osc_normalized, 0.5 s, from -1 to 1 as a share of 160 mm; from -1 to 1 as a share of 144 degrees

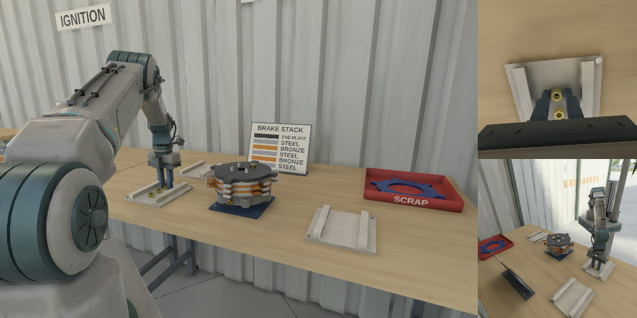R 397 586 23, 0 0 -100, 49 -87 0, 25. Base. Camera 90 -324 370, 55 79 -27, 82 -57 -2

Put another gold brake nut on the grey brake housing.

[0.003, -0.009, 0.129, -0.001, 0.000, 0.036, 1.00, 0.000, 0.000, 0.000]
